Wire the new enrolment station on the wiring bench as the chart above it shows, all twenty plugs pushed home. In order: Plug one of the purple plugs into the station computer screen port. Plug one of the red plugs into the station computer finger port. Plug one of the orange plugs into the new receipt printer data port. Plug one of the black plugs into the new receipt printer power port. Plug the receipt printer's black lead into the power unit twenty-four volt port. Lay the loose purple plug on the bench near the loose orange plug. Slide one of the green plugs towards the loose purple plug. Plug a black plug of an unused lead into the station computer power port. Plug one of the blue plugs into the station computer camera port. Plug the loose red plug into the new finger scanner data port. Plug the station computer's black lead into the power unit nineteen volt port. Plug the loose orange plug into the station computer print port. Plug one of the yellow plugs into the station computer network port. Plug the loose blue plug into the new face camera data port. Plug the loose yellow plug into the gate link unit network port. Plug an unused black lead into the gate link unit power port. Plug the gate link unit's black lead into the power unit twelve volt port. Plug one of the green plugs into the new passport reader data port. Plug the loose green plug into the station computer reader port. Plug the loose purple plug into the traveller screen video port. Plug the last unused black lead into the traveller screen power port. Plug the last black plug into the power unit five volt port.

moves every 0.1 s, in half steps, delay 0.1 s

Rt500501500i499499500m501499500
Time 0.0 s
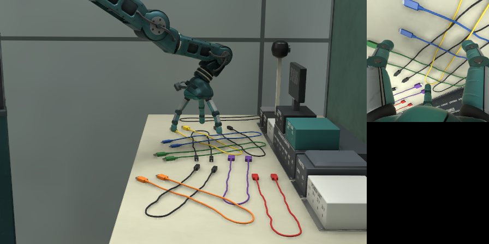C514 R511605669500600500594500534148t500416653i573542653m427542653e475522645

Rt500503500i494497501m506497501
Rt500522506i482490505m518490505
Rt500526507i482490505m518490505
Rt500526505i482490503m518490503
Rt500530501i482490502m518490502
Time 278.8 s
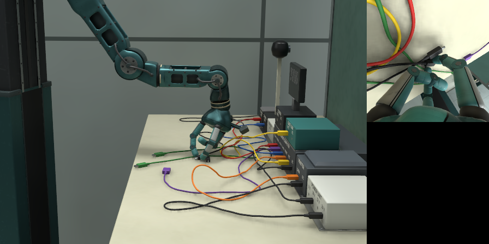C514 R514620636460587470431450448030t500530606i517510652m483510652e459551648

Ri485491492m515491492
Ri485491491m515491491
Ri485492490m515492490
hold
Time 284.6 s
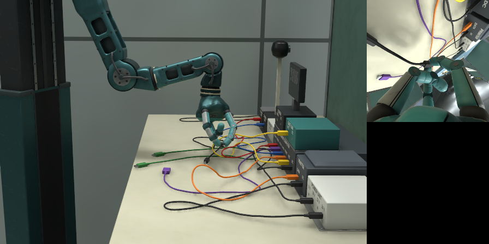C514 R526602607522571433534430437020t500529604i511507650m489507649e455559641

R533488476503438502500
R537488477503440502500
R543484479503440502500
R548480482502440504500
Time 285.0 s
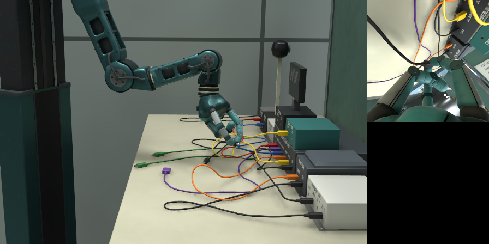C514 R534600603546573450559433455020t500529604i511507650m489507649e454559637

R557476488502438504500
R564470491501438506500
R571462492501444506500
R571458495501452506500
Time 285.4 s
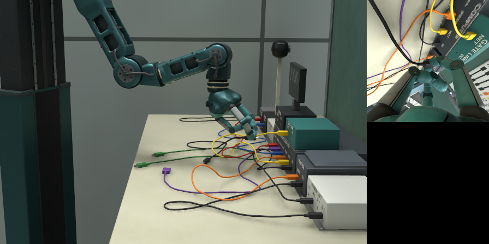C514 R546595601560576475574435484020t500529604i511507650m489507649e461555632

R564460498501464506500
R555464501501474506500
R542472502499484504500
R529478503501490503500
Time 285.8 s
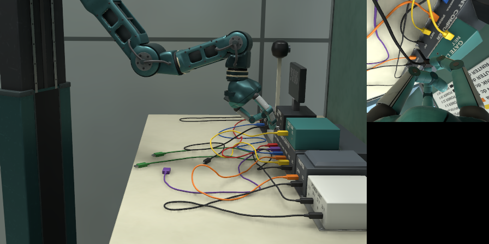C514 R559587601561578490579438501020t500529604i511507650m489507649e475546627

R515488503
hold
hold
hold
hold
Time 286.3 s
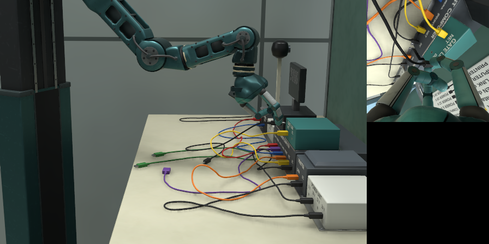C514 R562585601561579492579439504020t500529604i511507650m489507649e479542626

hold
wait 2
R501516498502496501500
R503532499503494502500
R506544499503494502500
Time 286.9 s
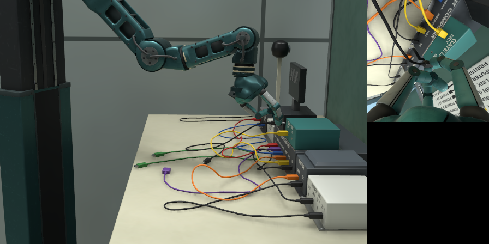C514 R562586601561579492579439504020t500529604i511507650m489507649e479542626

R507544500503494502500
R510536500
R514524500
R514512500
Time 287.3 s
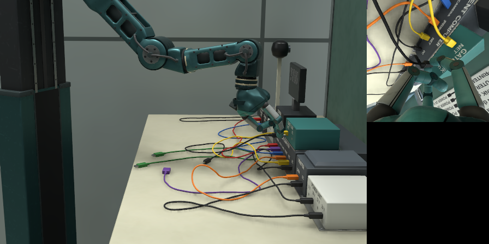C514 R563595601560580497580440506020t500529604i511507650m489507649e480540625

R513504502
R512500501
R514498500
R514500500
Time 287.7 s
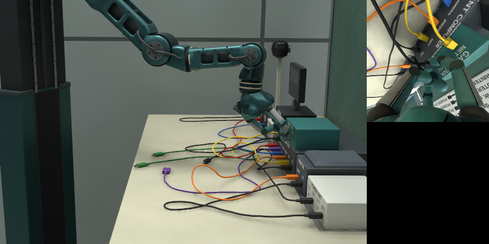C514 R566596601560580497580440506020t500529604i511507650m489507649e483538624

R517500500
R518498498
R523498499
R524500500
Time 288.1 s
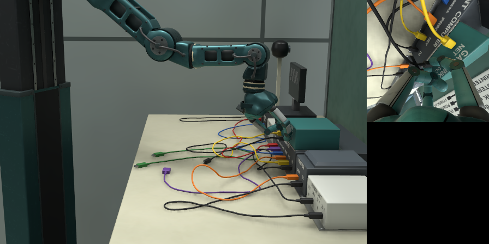C514 R568596601560580497580441506020t500529604i511507649m489506649e486534624

R527500499t500501502
R524500500498500499500
Rt500500499
R507500500
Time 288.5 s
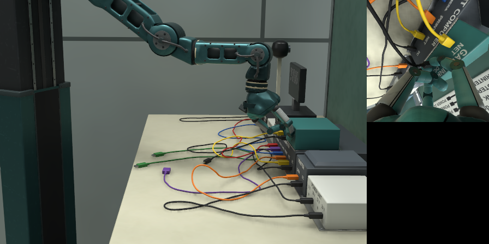C514 R570596601559581497581441506020t500529606i511506649m489506649e489531623

R497500501
R496500499
hold
hold
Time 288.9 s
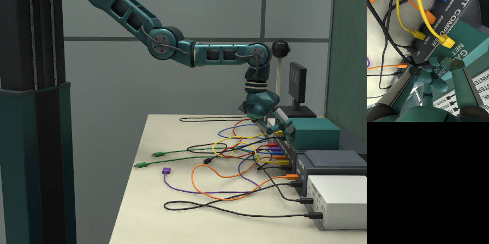C514 R570596601560580496580441506020t500529604i511507649m489507649e487534624

hold
Rt500500502i503501499m498501498
Rt500501503i507504499m493504499
Ri507504499m493504499
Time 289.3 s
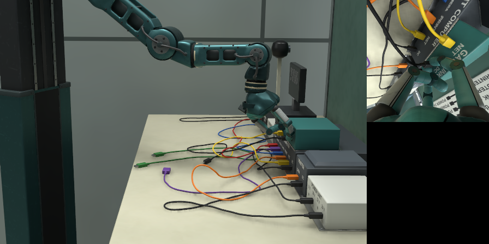C514 R570596601560580496580441506021t500529604i512507649m488507649e487534624

Rt500500498i507504498m493504498
Ri504502501m495503501
Ri500500502m495503504
Rm500500503
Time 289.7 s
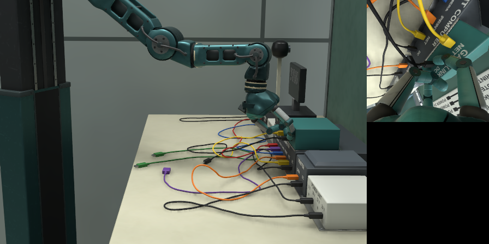C514 R569596601560580496580441506032t500529604i519511647m481511647e486534624

Rm504498502
Rt500500501m505497502
Rt500500502m505497502
hold
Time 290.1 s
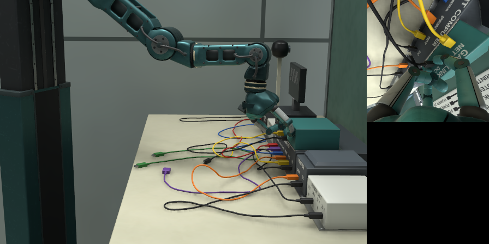C514 R569596601560580496580441506030t500529604i518511650m483510650e486534624

Rt500500502m499501499
R500498500m494503498
R496488499i499500501m496503499
R488476499m498501501
